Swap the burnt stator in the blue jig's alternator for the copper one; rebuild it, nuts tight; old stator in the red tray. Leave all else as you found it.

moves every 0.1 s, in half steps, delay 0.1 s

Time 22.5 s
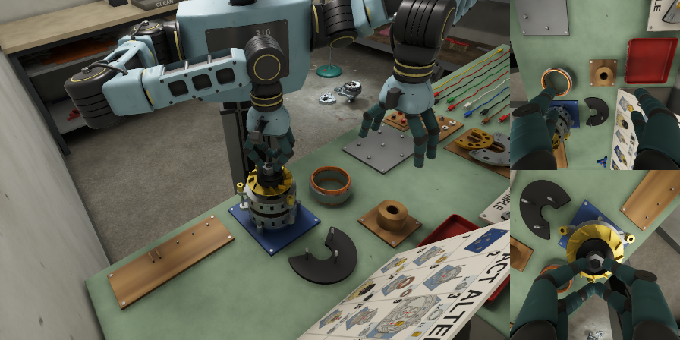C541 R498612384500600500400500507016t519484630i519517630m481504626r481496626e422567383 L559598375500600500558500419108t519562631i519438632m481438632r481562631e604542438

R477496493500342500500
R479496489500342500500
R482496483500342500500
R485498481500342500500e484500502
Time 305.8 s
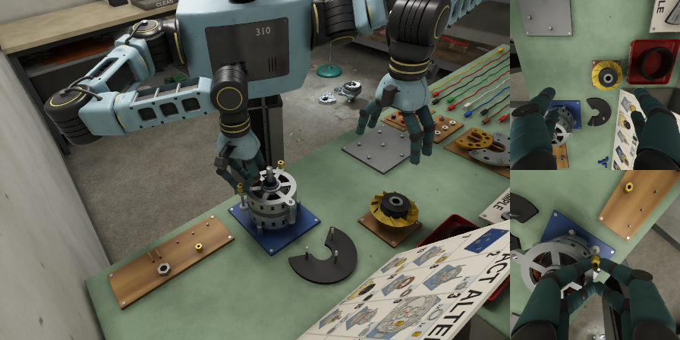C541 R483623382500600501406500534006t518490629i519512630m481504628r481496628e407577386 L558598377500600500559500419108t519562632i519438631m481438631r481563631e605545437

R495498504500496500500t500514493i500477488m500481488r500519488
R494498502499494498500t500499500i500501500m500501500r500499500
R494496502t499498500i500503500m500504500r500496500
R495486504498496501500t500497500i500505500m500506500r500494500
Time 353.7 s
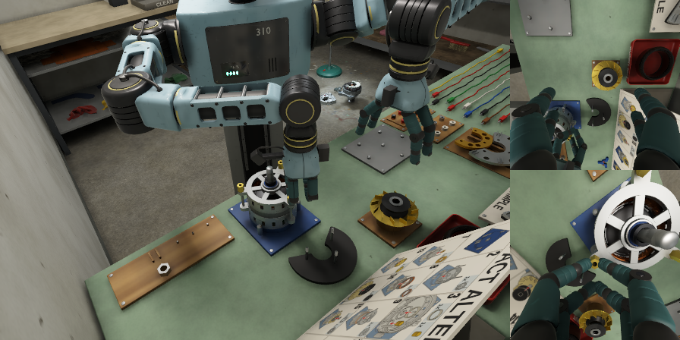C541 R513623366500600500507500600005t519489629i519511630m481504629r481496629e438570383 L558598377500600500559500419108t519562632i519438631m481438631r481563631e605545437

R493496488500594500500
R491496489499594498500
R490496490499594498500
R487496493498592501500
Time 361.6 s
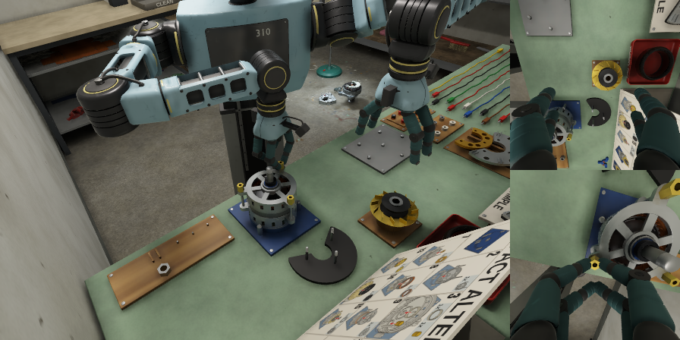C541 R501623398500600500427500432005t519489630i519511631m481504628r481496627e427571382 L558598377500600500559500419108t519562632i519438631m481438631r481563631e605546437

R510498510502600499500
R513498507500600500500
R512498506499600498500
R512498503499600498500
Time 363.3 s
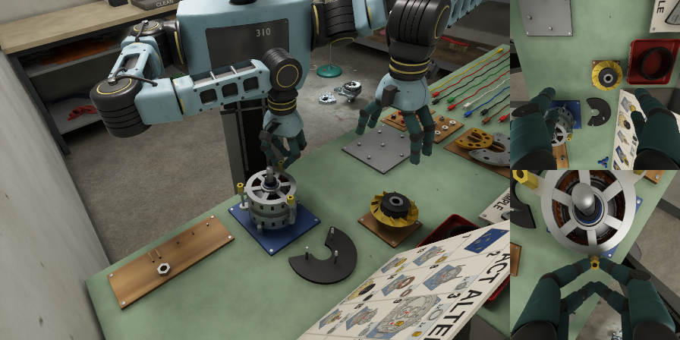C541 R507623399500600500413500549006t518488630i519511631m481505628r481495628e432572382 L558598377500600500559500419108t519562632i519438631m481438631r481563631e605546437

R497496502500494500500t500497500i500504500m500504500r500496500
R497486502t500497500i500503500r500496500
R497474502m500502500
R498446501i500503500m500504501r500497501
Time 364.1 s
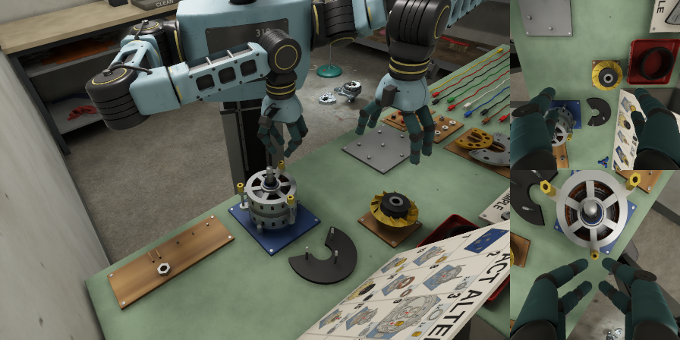C541 R506611399501600500408501539019t518483631i519518631m481515630r481486630e431566382 L558598377500600500559500419108t519562632i519438631m481438631r481563631e605546437

R449470483500384500500e450476503
R445490477500370500500e442488504
R444498473500366500500m500501500e444496505
R446502469498364501500m500501500
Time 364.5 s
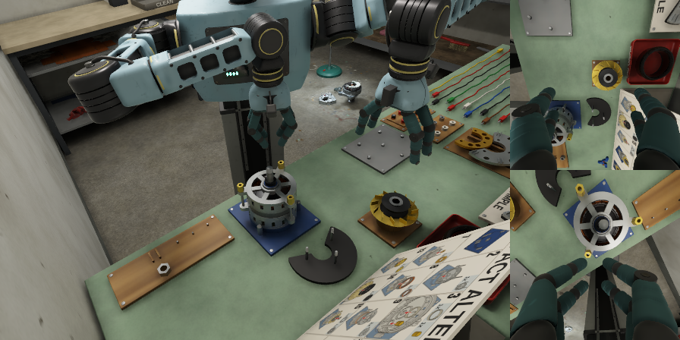C541 R498606396501600500402501478020t519482631i519518631m481517631r481482631e422564383 L558598377500600500559500419108t519562632i519438631m481438631r481563631e605545437

R446502466498364501500
R448502462498362501500
R452502461500362500500
R456502458500362500500
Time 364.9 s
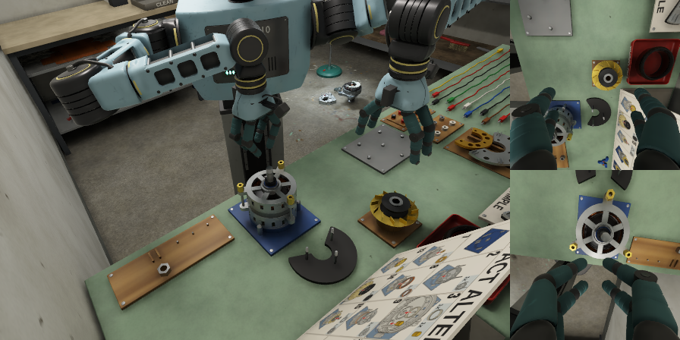C541 R490606390500600500443500418020t519482631i519518631m481518631r481482631e414566384 L558598377500600500559500419108t519562632i519438631m481438631r481563631e605545437

R459502456498364501500e466492511
R463502455498364501500e466486511
R469500456498364501500e472490509
R473500458500364500500e478502507
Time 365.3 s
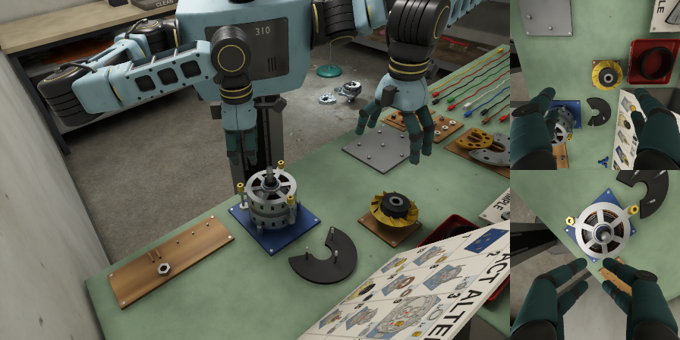C541 R484607383500600500515500401020t519482631i519518631m481518631r481482631e408565386 L558598377500600500559500419108t519562632i519438631m481438631r481563631e605545437

R476502458500364500500e484508505
R478502461500366500500e488508504
R483502465498374501500e494506502
R489500479498406501500
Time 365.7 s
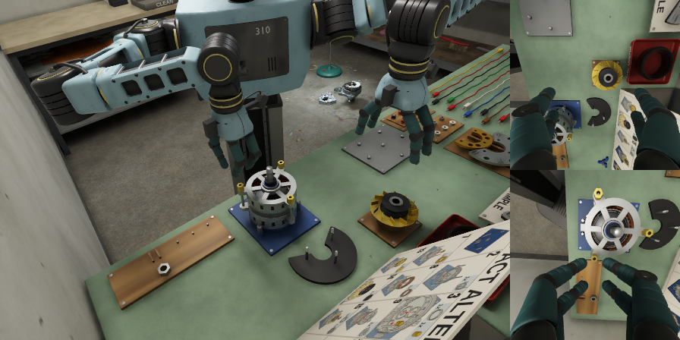C541 R480607376500600501577500437020t519482631i519518631m481518631r481482631e406566386 L558598377500600500559500419108t519562632i519438631m481438631r481563631e605545437

R493500488498442501500
hold
R497500500500490500500
hold
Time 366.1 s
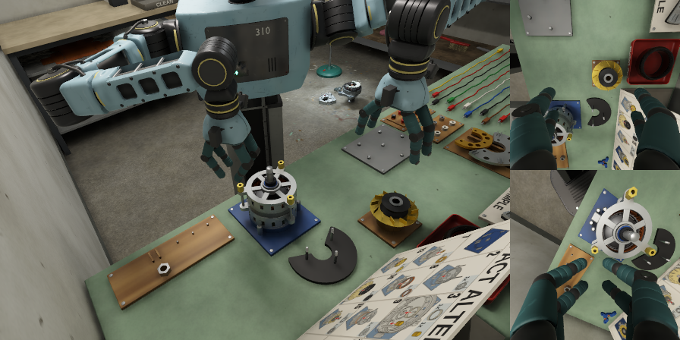C541 R479607373499600500594501466020t519482631i519518631m481518631r481482631e406567386 L558598377500600500559500419108t519562632i519438631m481438631r481563631e605545437

hold
hold
R494510505500540500500
R489522509500580500500
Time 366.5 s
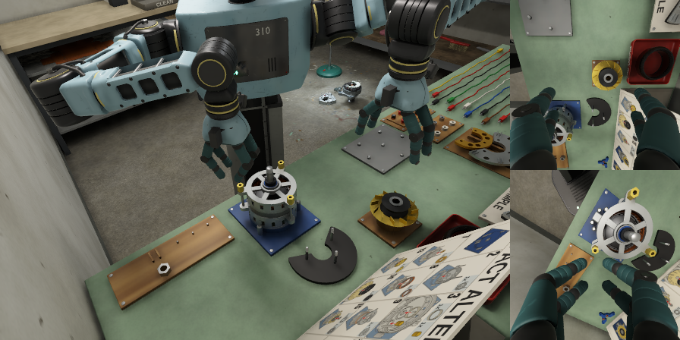C541 R479608373500600500593501463020t519482631i519518631m481518631r481482631e405567386 L558598377500600500559500419108t519562632i519438631m481438631r481563631e605545437

R485534514500612500500
R484542515500620500500
R487552515500606500500
R490558513500582500500
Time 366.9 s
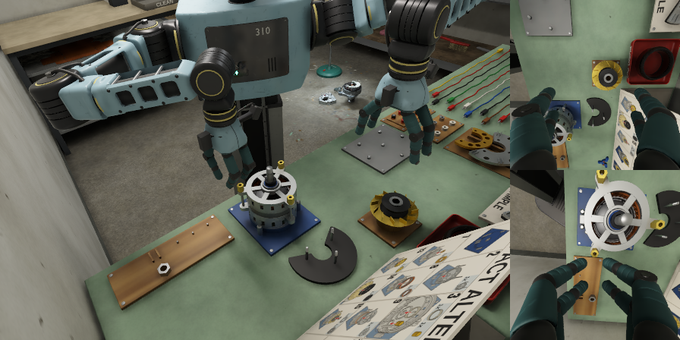C541 R477614375499600500555501416020t519482631i519518631m481518631r481482631e403569387 L558598377500600500559500419108t519562632i519438631m481438631r481563631e605545437

R494556509500550500500
R498548507t500504500i500494499m500495500r500504500
R498532504i500494499
Ri500495500m500495500r500504500
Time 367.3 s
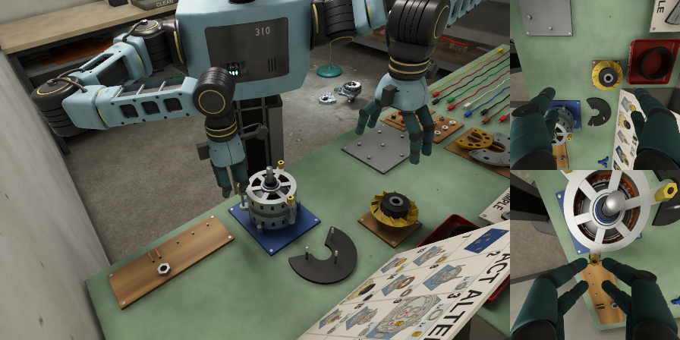C541 R477622376499600501536501407014t519485631i519515631m481515631r481484631e402573388 L558598377500600500559500419108t519562632i519438631m481438631r481563631e605545437

Rt500504500i500496500m500495500r500504500
Ri500499500r500504500
Rt500499500m500499500r500502500
Rt500513494i500477489m500479489r500520490
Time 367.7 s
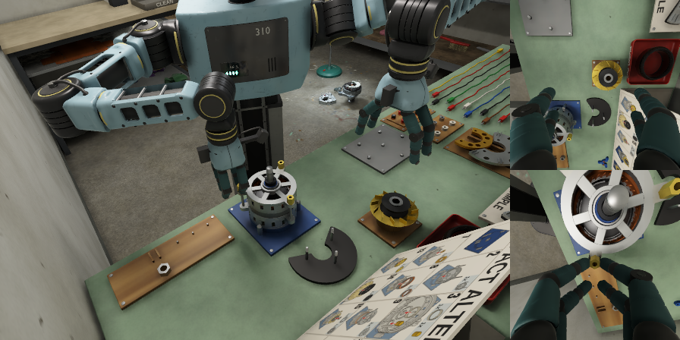C541 R477623376500600501535501406011t519486631i519514631m481511631r481488631e401573388 L558598377500600500559500419108t519562632i519438631m481438631r481563631e605545437

Rt500527483i500459470m500462471r500537472
Rt500534475i500453455m500458458r500542459
R500498503499502498500t500533477i500455457m500461462r500539463
R500498503499506498500t499533476i500453454m500460460r500540461
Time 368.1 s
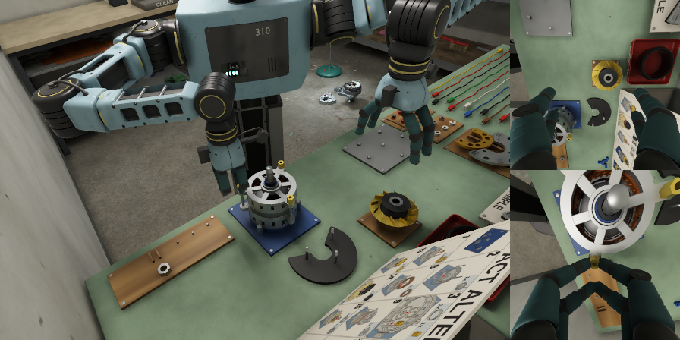C541 R477623376500600500535501406006t519489629i519511630m481504628r481495628e401573388 L558598377500600500559500419108t519562632i519438631m481438631r481563631e605545437

R500498503500510500500i500453453m500460459r500540460
R498498504500518500500m500460458
R498498507500538500500
R496498511500562500500
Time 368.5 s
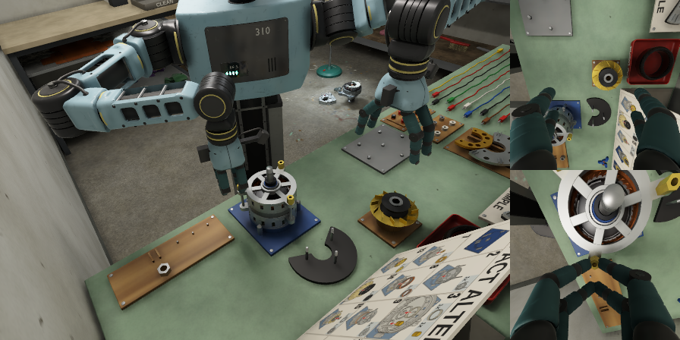C541 R477623376500600500526500404005t518489629i519510630m481504628r481495628e401574388 L558598377500600500559500419108t519562632i519438631m481438631r481563631e605545437

R498498514500578500500
R499498516500586500500
R499498516500590500500e500496500
R502498516500590500500
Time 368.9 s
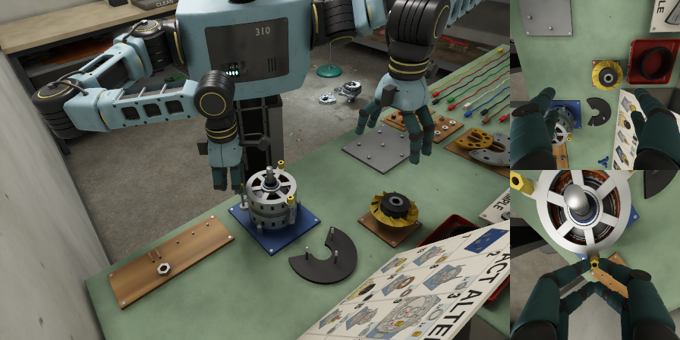C541 R476623378500600500482500402005t518489629i519510630m481504628r481495628e401574388 L558598377500600500559500419108t519562632i519438631m481438631r481563631e605545437

R504498515500590500500
R507498515500590500500
R508498514502590499500
R510498513502592499500
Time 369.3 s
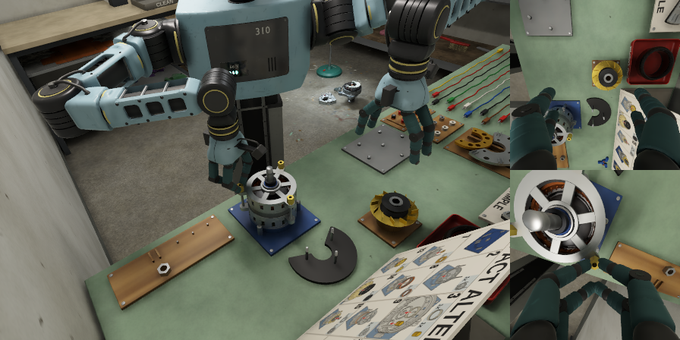C541 R477623381500600500437500422005t517489629i519510630m481504628r481495628e402574388 L558598377500600500559500419108t519562632i519438631m481438631r481563631e605545437

R510498510499592498500
R512498509500590500500
R512498509500590500500
R512498506500590500500t502533476i499453452r500540459
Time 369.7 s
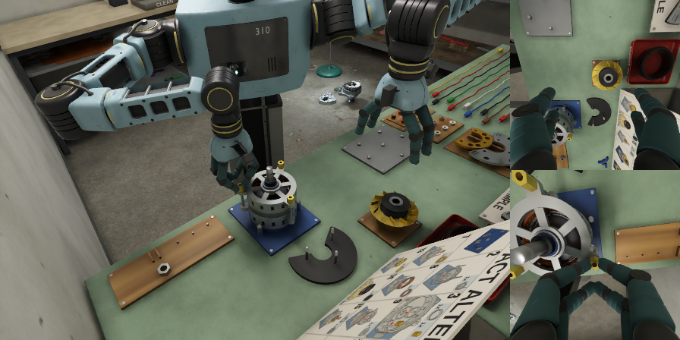C541 R479623382500600500408500461005t517489629i519510630m481504628r481495628e403575388 L558598377500600500559500419108t519562632i519438631m481438631r481563631e605545437

R514498505499590498500
R514498502499590498500
R514498499499592498500
R513498497500586500500
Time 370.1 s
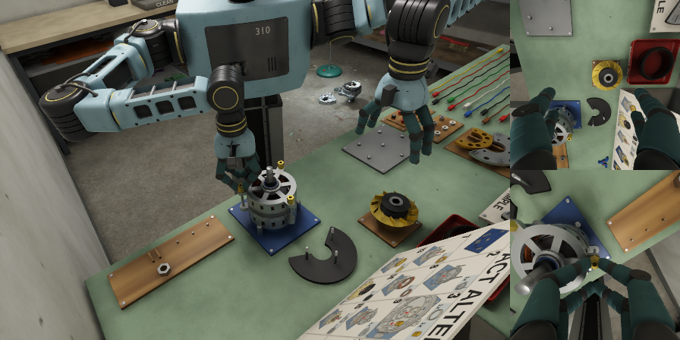C541 R481623382500600500401500510005t519489629i519510630m481504628r481495628e406575387 L558598377500600500559500419108t519562632i519438631m481438631r481563631e605545437

R509496498500564500500
hold
hold
hold
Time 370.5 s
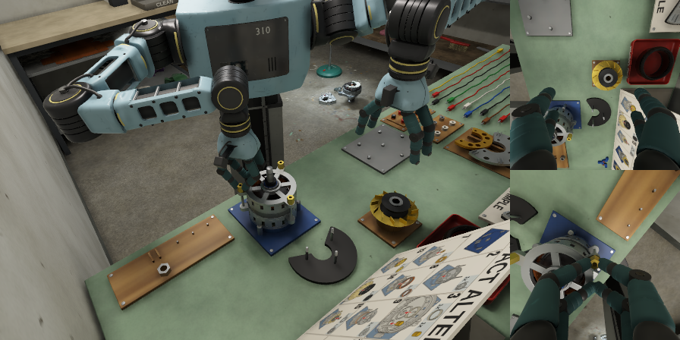C541 R483623382500600501407499537005t519489629i519510630m481504628r481495628e407576386 L558598377500600500559500419108t519562632i519438631m481438631r481563631e605545437

hold
R498498501499500498500
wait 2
R498496501499496498500t499527484i499459467m500466471r500534472
R498496501500492500500t500510496i500483492m500487493r500513493
R497498502500490500500t500499500i500501500m500501500r500499500
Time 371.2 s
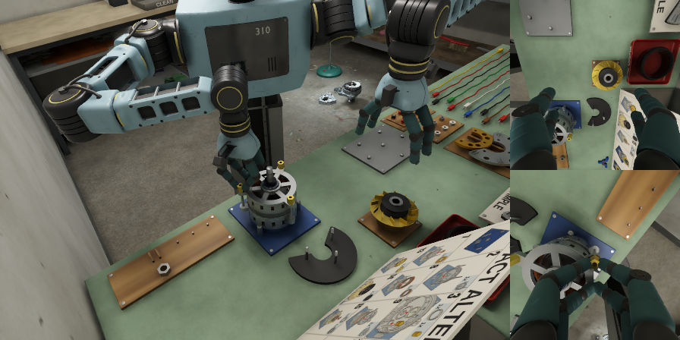C541 R483623382500600500407500536006t519489629i519511630m481504628r481495628e407576386 L558598377500600500559500419108t519562632i519438631m481438631r481563631e605545437

R497498502500482500500t501497500i500503500m500503500r500497500
R491498502499454498500t500495500i500504500m500504500r500496500e494490502
R485498504499420498500t500498500m500505500r500497500
R481500502500394500500i500503500m500506501r500496501
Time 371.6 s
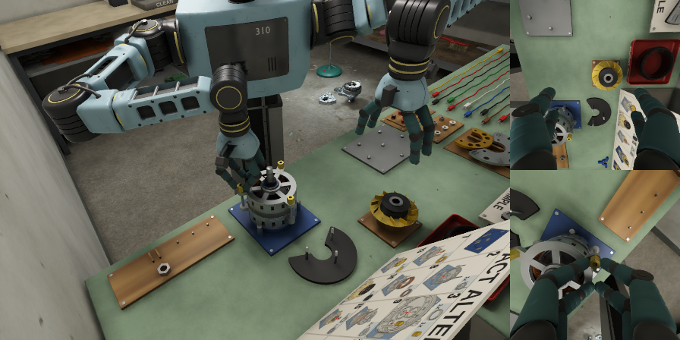C541 R482623382500600500402500522015t519484630i519515631m481508628r481491628e406575387 L558598377500600500559500419108t519562632i519438631m481438631r481563631e605545437

R478500501500382500500t500501500
R478500497500378500500t500500501m500504501r500496501
R481500495500382500500t499502501i500495500m500500502r500500502
R486498495500414500500i500495500
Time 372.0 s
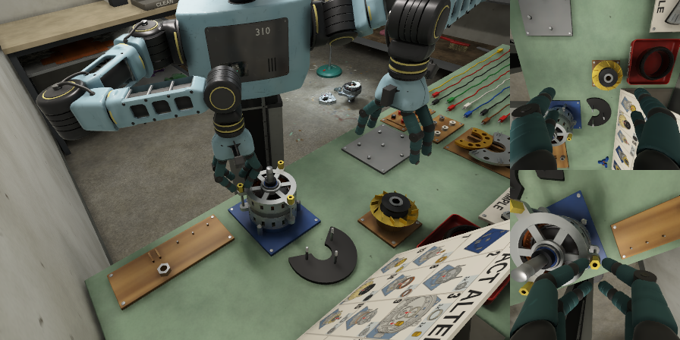C541 R479623382500600501409501459017t519484630i519517631m481513629r481487629e403574388 L558598377500600500559500419108t519562632i519438631m481438631r481563631e605545437

R492498499500450500500t500504500i500495500
Rt500504501i500496500m500497501r500503501
Rt500506498i500489496m500490497r500509497
R498500501t500520489i500468480m500470481r500530481
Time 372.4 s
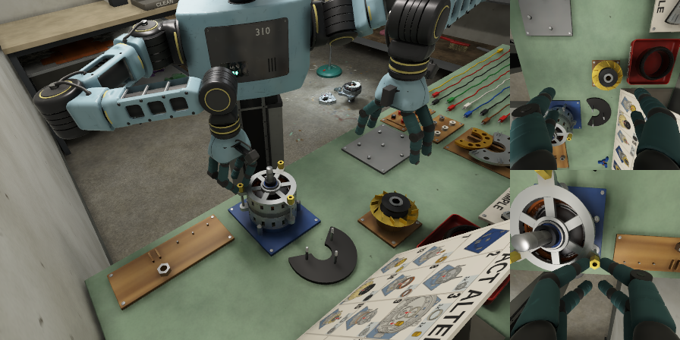C541 R478623381500600501424501435010t519487632i519513632m481511631r481489631e402574388 L558598377500600500559500419108t519562632i519438631m481438631r481563631e605545437

Rt500531478i500455462m500459464r500540464
R498500501500502500500t500526483i500460469m500467473r500533473
R500498503500504500500t500529480i500457463m500464468r500535468
R500498503500510500500t500532477i500454455m500461460r500539461
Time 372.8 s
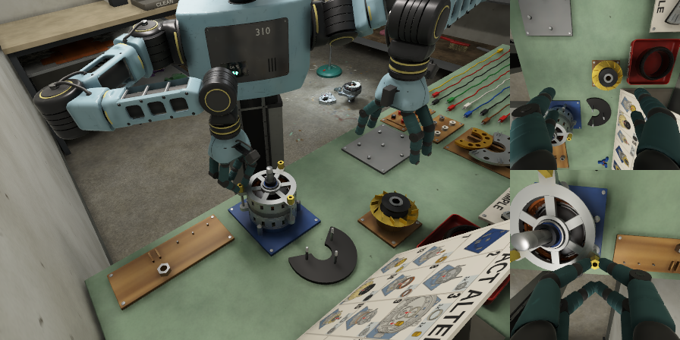C541 R478623381500600501424501435006t519489630i519511631m481505628r481495628e402574388 L558598377500600500559500419108t519562632i519438631m481438631r481563631e605545437

R501498504499518498500t500533475i500453453m500460458r500540459
R504498505499536498500
R508498507499558498500
R510498507500574500500
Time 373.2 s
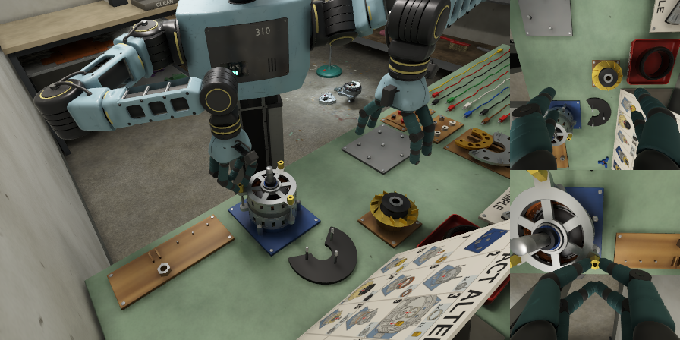C541 R478623382500600501417500444005t519489629i519511630m481504628r481496628e403574388 L558598377500600500559500419108t519562632i519438631m481438631r481563631e605545437

R510498507500582500500
R512498506500584500500
R511498504500580500500
R508498504500560500500
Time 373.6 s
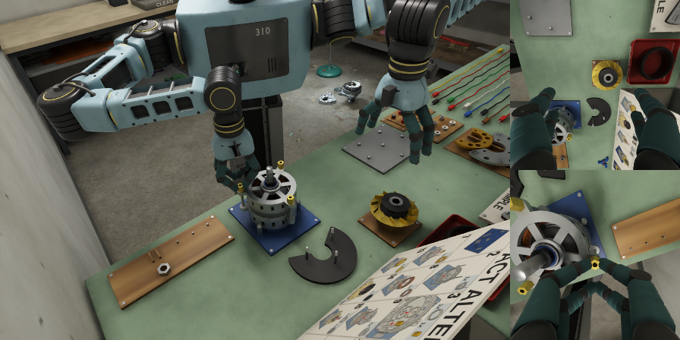C541 R480623382500600500401500485005t518489629i519511630m481504628r481496628e405575387 L558598377500600500559500419108t519562632i519438631m481438631r481563631e605545437

R504498502
hold
hold
hold
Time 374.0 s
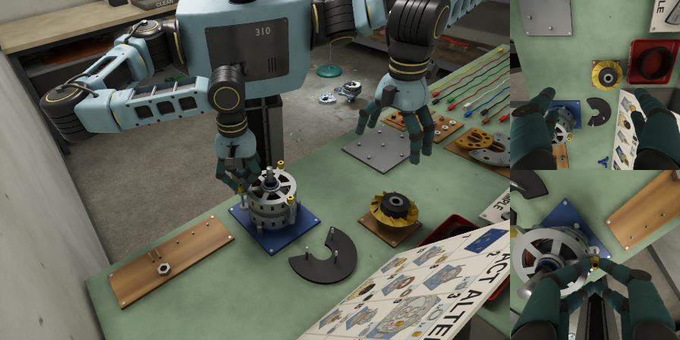C541 R481623382500600501400500505006t518489629i519511630m481504628r481496628e405575387 L558598377500600500559500419108t519562632i519438631m481438631r481563631e605545437

hold
R498498501499500498500t501526484i500459467m500466471r500534471 L504526495
R497498502499498498500t500510495i500484492m500487492r500513492 L512554486
R497498502499496498500t500499500i500501500m500501500r500499500 L519588478
R498496501500494500500t500497500i500503500m500503500r500497500 L524606472
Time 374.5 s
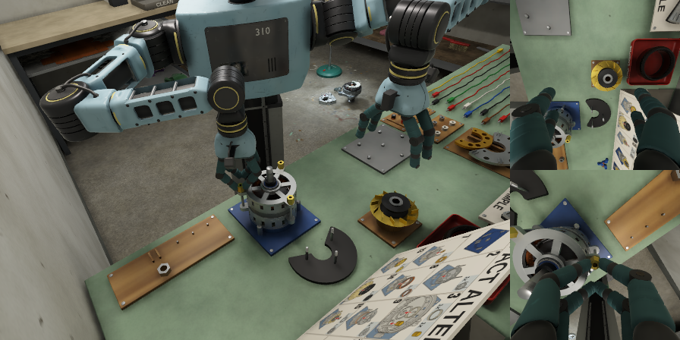C541 R481623382500600500400500504007t517488629i519512631m481505628r481495628e405575387 L559603376500600500559500419108t519562632i519437631m481438631r481563631e606548436

R498486501t500496500i500504500m500504500r500496500 L525616471
R496472501t500501500i500500499m500500499r500500499 L522616473e496530475
R483450491500492500500t500494500i500507500m500509501r500491501 L517606479
R462434476500486500500t501491501i500510500m500514502r500486502 L511594489
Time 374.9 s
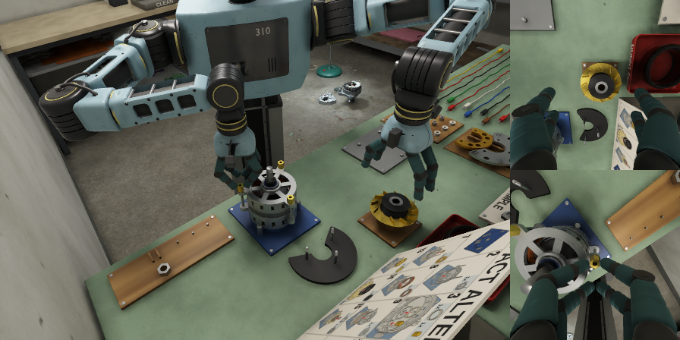C541 R481621382500600500400500501013t518486630i519515630m481508628r481492628e405573387 L563621371500600501559501419108t519562632i519437631m481438631r481563631e605553432

R427440450500472500500t501491501m500514502r500486502 L505582496
R397460428500458500500m500510502r500490502 L502574499
R372486409500448500500t500497500i500503500m500506501r500494501 L498562501
R361504400500444500500 L498550501t500495500i500505500m500506500r500494500
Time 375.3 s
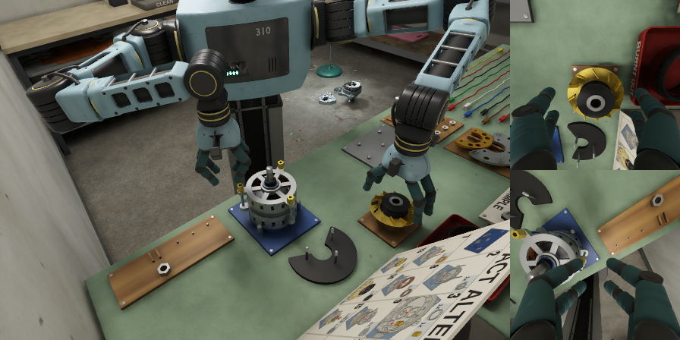C541 R470612374500600500401500485032t518476631i519524631m481523631r481477631e394571392 L564635370500600501559500419108t519562632i519437631m481438631r481563631e605557430

R359522399500444500500t500499500 L498532501t500489500i500511500m500512500r500488500
R365538402498444501500 Lt500489500i500511500m500512500r500488500
R383564413498452501500e458514537 Lt500498500i500501500m500501500r500499500
R402584429497460502500e472518526 Lt500498500i500505501m500506501r500494501
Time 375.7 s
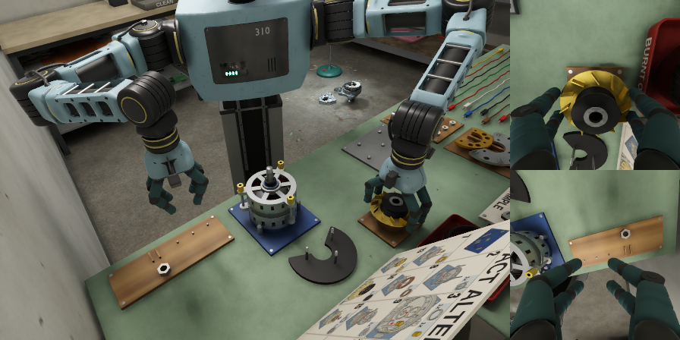C541 R449616357501600501410501456034t518475631i519525631m481525631r481475631e384572399 L564640369500600500559500419089t519552632i519447632m481448631r481552631e605558429

R428584449497472502500 Lt500493501i500512502m500513502r500487502
R450572465498480501500 L500500503t500488501i500519501m500519501r500481501
R473546481498488501500 Li500516500
R486526491 Lr500482500
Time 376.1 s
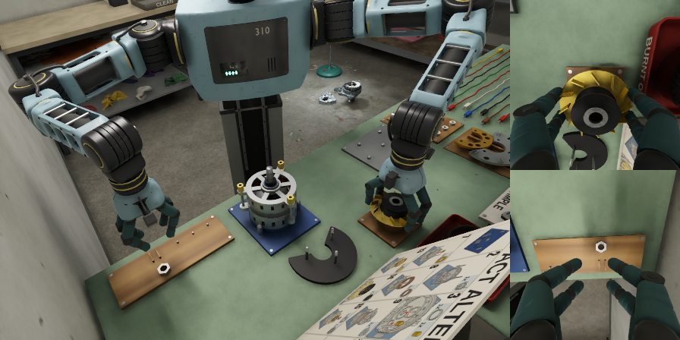C541 R437628349500600501418501443034t518475631i519525631m481525631r481475631e382575402 L564640369500600500559500419085t519551632i519450632m481450632r481551632e605558429

hold
hold
Li500515501
L500496503
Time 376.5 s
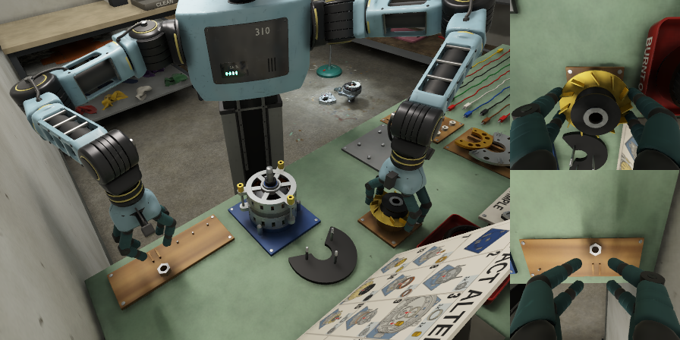C541 R436631348500600501419500441034t518475631i519525631m481525631r481475631e382575402 L564640369500600500559500419085t519551632i519450632m481450632r481551632e605558429

L500476503
L500456503
L500436503
L500424503
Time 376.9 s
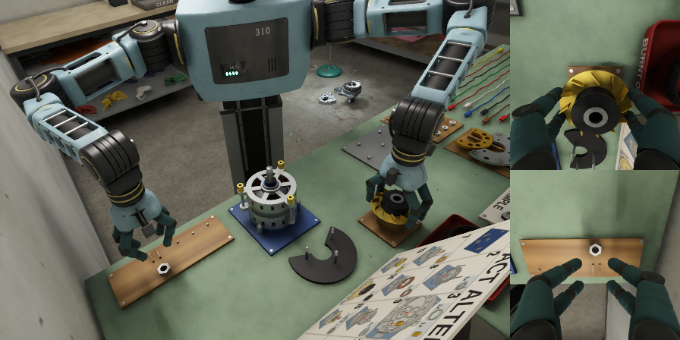C541 R436631348500600501419500441034t518475631i519525631m481525631r481475631e382575402 L564635370500600500559500419085t519551632i519449632m481450632r481551632e605557430

L500420503e500474510
L498422501e499474508
L498428501e496474505
L498436501
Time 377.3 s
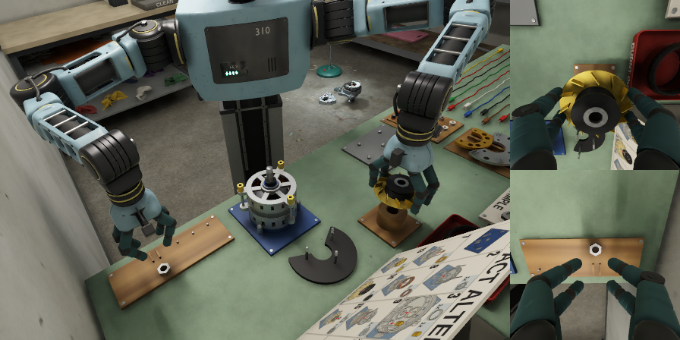C541 R436631348500600500419500441034t518475631i519525631m481525631r481475631e382575402 L564623370500600500559500419085t519551632i519449632m481450632r481551632e606553432

L500454503
L500472503
L500486503
hold
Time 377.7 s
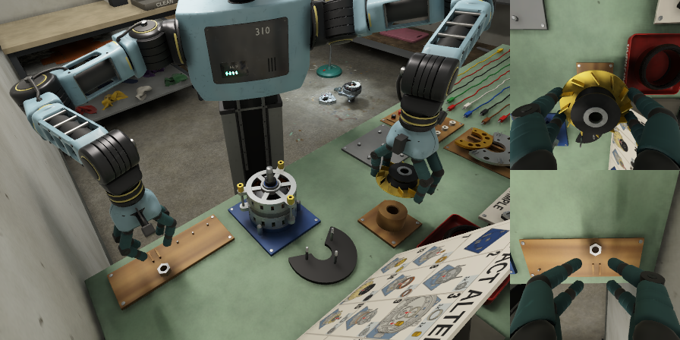C541 R436631348500600500419500441034t518475631i519525631m481525631r481475631e382575402 L564618369500600500559500419085t519551632i519449632m481450632r481551632e605551433

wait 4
R500498503 L500498503
hold
hold
hold
R500528503500502500500 L476476508
R498556504500506500500 L451456512
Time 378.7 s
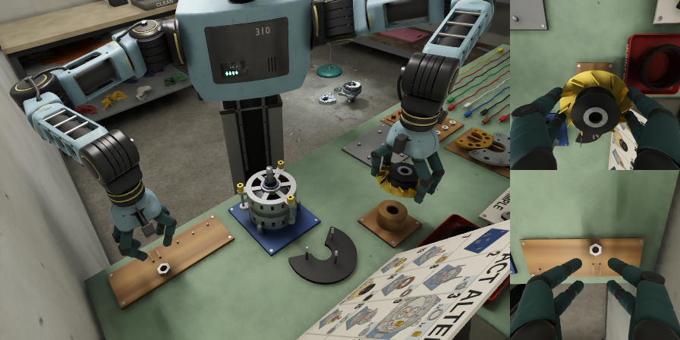C541 R436631348500600500419500441034t518475631i519525631m481525631r481475631e382576402 L564618370500600500559500419085t519551632i519449632m481450632r481551632e605551433

R497574502 L427436513
R497576502499506498500 L413428514
R497566502 L402436517
R498554504t500505500i500495500m500494500r500505500 L395448520e454460460
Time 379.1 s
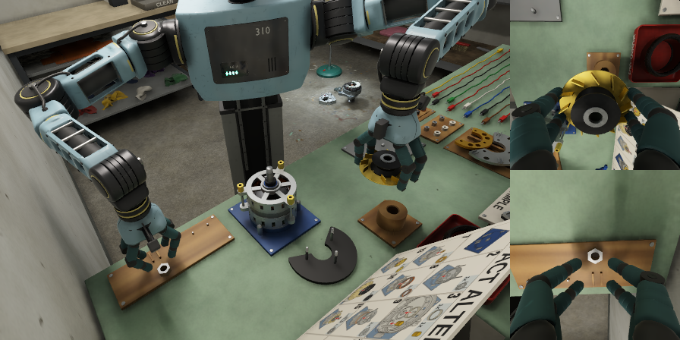C541 R436643348500600501417501444034t518475631i519525631m481525631r481475631e382580402 L551608371501600500559500419085t519551632i519449632m481450632r481551632e601546429

R500532503t500511500i500489500m500488500r500511500 L387466521e446462453
R500516503t500511500i500489500m500488500r500511500 L383482522e439464451
Rt500501500i500498500m500497499r500502500 L381492523
Rt500503498i500493497m500493497r500505498 L381496523
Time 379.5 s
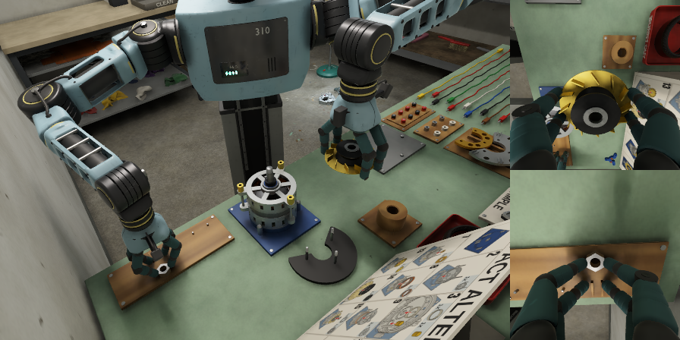C541 R436647348500600500417500444021t518482631i519519632m481517632r481484631e383581402 L533604374501600500559499419085t519551632i519449632m481450632r481551632e592540422

Rt500507496i500486494m500487494r500510495 L380498521
Rt500509496i500485494m500486494r500512494 L380498521
Rr500508496 L380498524
R504496505t500510497i500485494m500493498r500506498 L383498522
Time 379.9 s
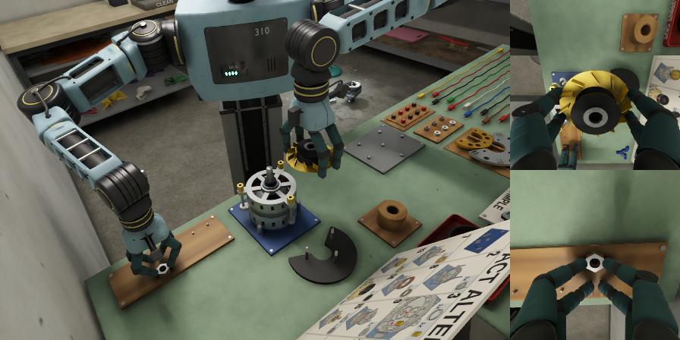C541 R436647348500600500417500444019t518483630i519518630m481512628r481491627e383581402 L514604377501600500559499419085t519551632i519449632m481450632r481551632e580537413

R504470505500500500500 L399510519
R505436504500496500500 L419524516
R513394507500478500500 L446532511
R523368513500456500500t500509497m500493497 L469534509
